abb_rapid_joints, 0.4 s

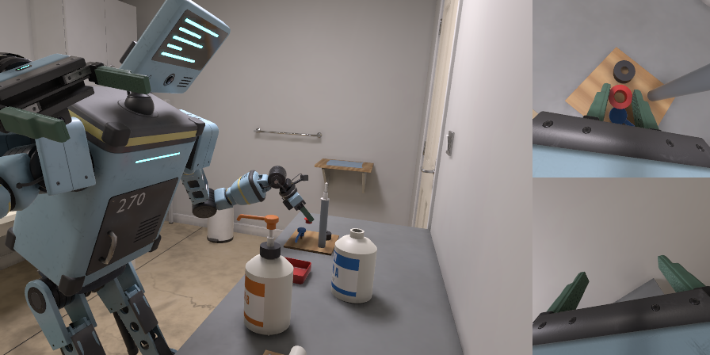R joints 35 73 42 132 64 -72 -125, 438 -448 1315, 99 0 -12, -5 -92 -39, 110. L joints 7 36 38 118 -149 79 18, 392 605 878, 55 34 -76, 52 -85 0, 35. Torso joints 435. Base. Camera 753 -753 1329, -37 91 -21, 92 38 4
T_ROB_R: MoveAbsJ [35.0,72.8,41.6,132.4,64.2,-72.0,-125.1], vmax, fine, tool0;
T_ROB_R: g_MoveTo 110.0;
T_ROB_L: MoveAbsJ [6.8,35.6,37.5,117.8,-149.3,79.3,18.2], vmax, fine, tool0;
T_ROB_L: g_MoveTo 34.7;
Set_torso [435.0];
Set_base [0.0,0.0,0.0];

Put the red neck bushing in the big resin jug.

T_ROB_R: MoveAbsJ [34.9,72.8,41.6,132.4,64.1,-72.0,-125.1], vmax, fine, tool0;
T_ROB_L: MoveAbsJ [11.2,37.0,30.0,130.0,-149.1,89.4,23.1], vmax, fine, tool0;
T_ROB_L: g_MoveTo 24.8;
Set_base [0.0,0.1,0.0];
